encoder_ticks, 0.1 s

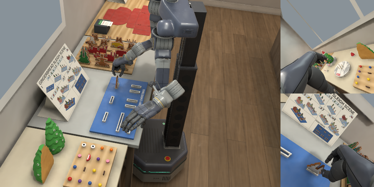R joints -64 -3 2 112 -37 -91 66, 321 7 912, 6 3 -100, 98 -17 6, 10, tips 15 29 125, 15 64 126, 6 43 74, -10 40 66, -21 39 59. L joints 91 44 2 93 50 -89 -37, 233 697 1169, 39 27 -88, -73 -49 -48, 96, tips 15 12 123, 21 -106 124, 4 -106 125, -13 -107 122, -28 -104 102. Torso joints 676. Base. Camera 283 1578 2128, -6 -75 -66, -100 2 6
1323,2012,2066,3317,1625,1009,2802,10,15,29,125,15,64,126,6,43,74,-10,40,66,-21,39,59,3086,2548,2076,3101,2616,1033,1624,96,15,12,123,21,-106,124,4,-106,125,-13,-107,122,-28,-104,102,676,0,0,2048

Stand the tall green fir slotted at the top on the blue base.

1361,2009,2102,3393,1691,1030,2634,10,15,29,125,15,64,126,6,43,74,-10,40,65,-21,39,59,3086,2547,2076,3102,2616,1032,1625,96,15,12,123,21,-106,124,4,-106,125,-13,-107,122,-28,-104,102,676,0,0,2048
